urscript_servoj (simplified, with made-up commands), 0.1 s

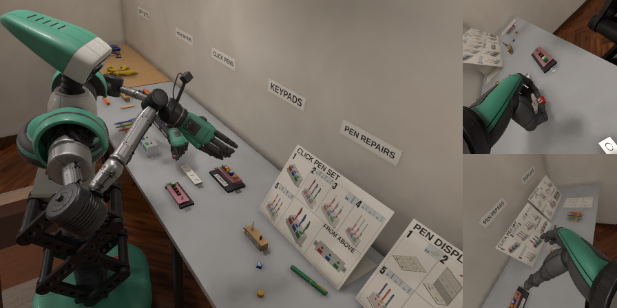R joints 54 87 -13 137 -113 85 -48, 477 -291 408, 66 46 -59, 43 -88 -20, 96, tips 15 -12 123, 21 106 124, 4 106 125, -13 107 122, -28 104 102. L joints 47 65 -57 118 90 -57 -41, 404 143 55, -1 0 -100, -15 99 0, 5, tips 18 -31 107, 18 -60 108, 7 -44 63, -10 -41 57, -21 -41 52. Torso joints 245. Base. Camera 223 -1138 919, 27 79 -54, 95 -29 6
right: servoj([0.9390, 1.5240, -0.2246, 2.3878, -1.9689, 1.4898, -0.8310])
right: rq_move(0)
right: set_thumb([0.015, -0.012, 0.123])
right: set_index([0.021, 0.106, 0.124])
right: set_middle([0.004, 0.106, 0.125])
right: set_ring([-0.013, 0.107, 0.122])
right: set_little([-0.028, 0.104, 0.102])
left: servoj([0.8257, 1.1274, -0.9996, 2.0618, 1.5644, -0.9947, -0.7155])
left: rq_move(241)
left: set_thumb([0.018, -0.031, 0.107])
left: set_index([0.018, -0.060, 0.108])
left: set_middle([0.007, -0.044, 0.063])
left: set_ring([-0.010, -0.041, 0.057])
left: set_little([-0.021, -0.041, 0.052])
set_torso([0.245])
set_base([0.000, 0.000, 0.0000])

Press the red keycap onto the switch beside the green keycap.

right: servoj([0.9402, 1.5222, -0.2246, 2.3868, -1.9691, 1.4914, -0.8316])
left: servoj([0.8400, 1.1279, -1.0575, 2.1899, 1.2733, -0.9000, -0.2312])
left: rq_move(255)
left: set_thumb([0.018, -0.036, 0.104])
left: set_index([0.019, -0.053, 0.105])
left: set_middle([0.007, -0.045, 0.062])
left: set_ring([-0.010, -0.042, 0.057])
left: set_little([-0.021, -0.041, 0.051])
set_base([0.000, 0.000, 0.0002])
